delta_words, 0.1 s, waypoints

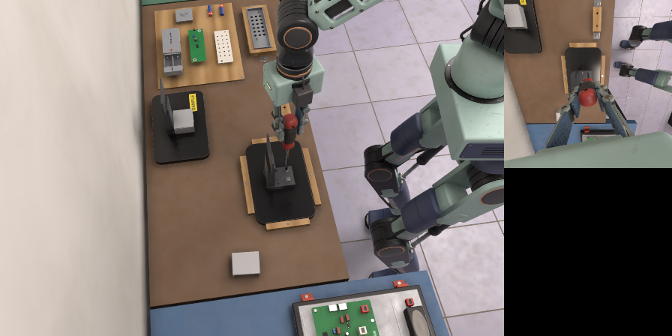R 61 811 597, 0 100 0, 92 0 39, 31. Base. Camera 1809, -2 85 52, 100 2 0

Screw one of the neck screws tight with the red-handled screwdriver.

R right 1 down 2 cw 29 close 31 B499500500
